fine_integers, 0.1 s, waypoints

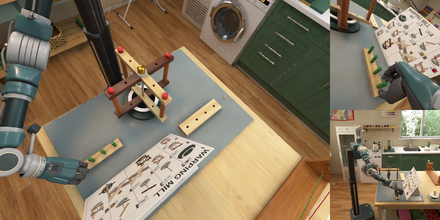R 319 -675 69, 1 1 -100, 94 35 2, 28, tips 15 25 124, 21 68 125, 4 69 125, -13 69 122, -28 71 109. Base. Camera 584 -604 726, -11 41 -91, 89 44 9
31920,-67486,6924,17932,25742,263,2816,1478,2536,12397,2075,6844,12511,434,6860,12525,-1262,6905,12178,-2752,7101,10935,0,0,0

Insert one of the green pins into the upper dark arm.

31883,-67479,6961,17813,25741,320,2933,1430,2505,12422,2072,6850,12509,429,6947,12527,-1266,6916,12182,-2709,7123,10932,10,14,-4
